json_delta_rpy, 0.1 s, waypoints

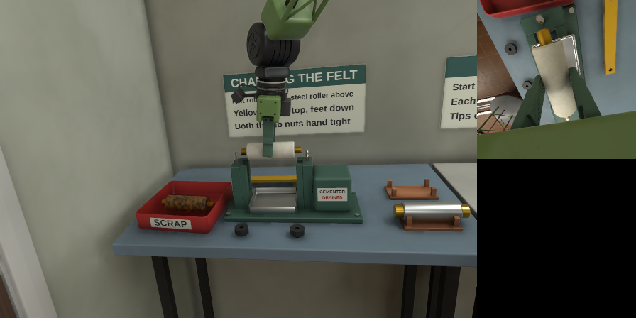R 963 140 146, 6 9 -99, 86 -51 0, 39. Base. Camera 246 452 411, 90 -30 -33, -34 -93 -9

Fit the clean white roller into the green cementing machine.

{"arm": {"position": {"x": -0.1, "y": 0.0, "z": -49.7}, "grip": 0.27}, "base": {"forward": -0.1, "left": 0.0, "turn_left": 0.0}}
